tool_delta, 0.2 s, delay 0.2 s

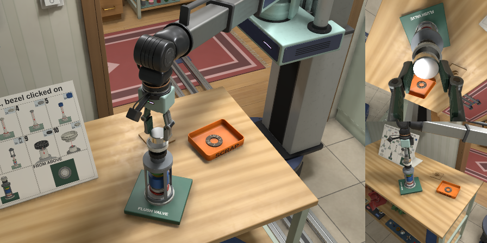R -54 757 824, 1 100 0, -88 0 47, 42. Camera 1021, 1 66 75, 100 -1 0

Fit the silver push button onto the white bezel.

R502502504500500500492
